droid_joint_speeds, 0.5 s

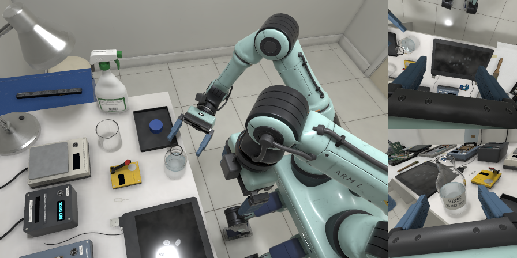R joints 24 19 -22 125 86 78 16, 323 -268 85, 69 69 -22, 71 -71 0, 94. L joints -48 21 0 67 -21 99 44, 296 -24 327, 0 0 -100, 0 100 0, 94. Torso joints 227. Camera 478 134 814, -23 -51 -83, -96 27 10

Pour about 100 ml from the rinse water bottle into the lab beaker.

[-0.16, 0.19, 0.15, -0.07, 0.29, -0.18, -0.09, 0.00, 0.00, 0.00, 0.00, 0.00, 0.00, 0.00, 0.00, 0.00, 0.000]
